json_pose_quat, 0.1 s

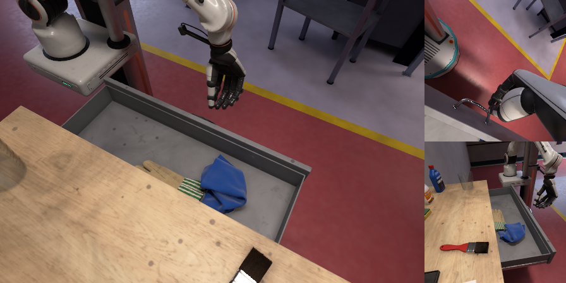R 9 616 863, 61 10 -79, -79 9 -60, 0, tips 22 58 177, 30 75 179, 6 73 178, -18 77 172, -39 77 155. Camera 547 896 1543, -49 -25 -84, -48 88 1
{"arm": {"position": [0.009, 0.616, 0.863], "rotation": [0.271, -0.650, 0.686, -0.181], "gripper": 0.000, "thumb": [0.022, 0.058, 0.177], "index": [0.030, 0.075, 0.179], "middle": [0.006, 0.073, 0.178], "ring": [-0.018, 0.077, 0.172], "little": [-0.039, 0.077, 0.155]}}

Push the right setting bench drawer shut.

{"arm": {"position": [0.002, 0.596, 0.825], "rotation": [0.276, -0.649, 0.662, -0.253], "thumb": [0.023, 0.071, 0.172], "index": [0.029, 0.066, 0.175], "middle": [0.006, 0.070, 0.177], "ring": [-0.018, 0.075, 0.172]}}
